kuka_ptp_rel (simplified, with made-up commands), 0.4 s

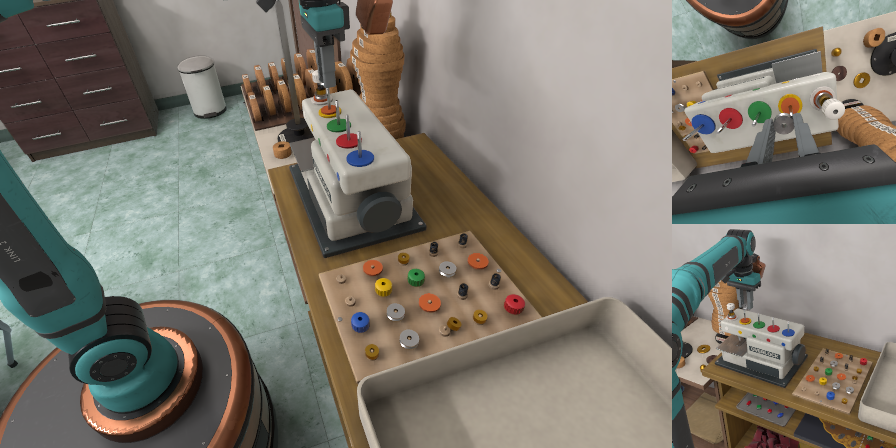R joints 0 -4 96 0 88 13, 614 2 245, 0 -1 -100, 22 98 -1, 26. Camera 300 -634 530, 32 67 -67, 87 -49 -8

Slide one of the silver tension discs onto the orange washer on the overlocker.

PTP_REL {A1 -0.29, A2 0.04, A3 0.18, A4 0.00, A5 -0.24, A6 0.29}
GRIP(0.0)
